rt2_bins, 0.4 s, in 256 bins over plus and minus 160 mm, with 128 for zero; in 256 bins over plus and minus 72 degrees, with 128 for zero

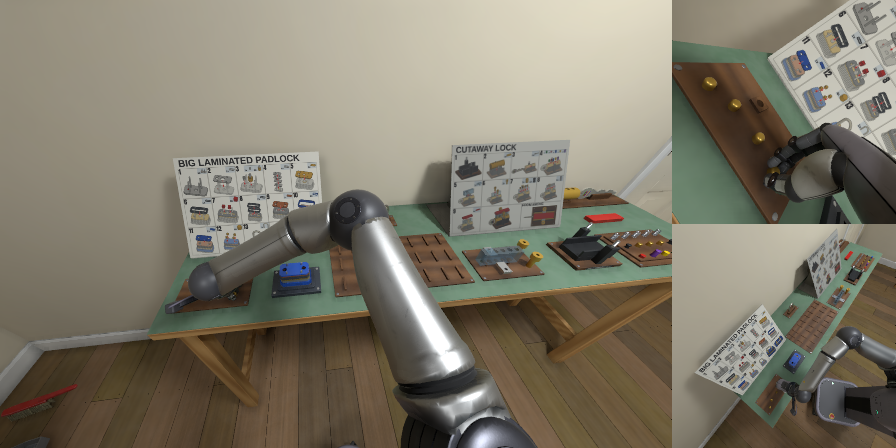R 556 1 19, 0 0 -100, 96 -26 0, 5, tips 13 30 105, 20 47 106, 6 49 106, -8 34 54. Base. Head -32 40. Camera 123 -46 543, 65 -41 -64, -53 -85 0

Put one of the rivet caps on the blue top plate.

0 127 127 146 128 128 128 255 128 128 128 128 127 128 128 128 128 128 128 127 128 128 128 128 128
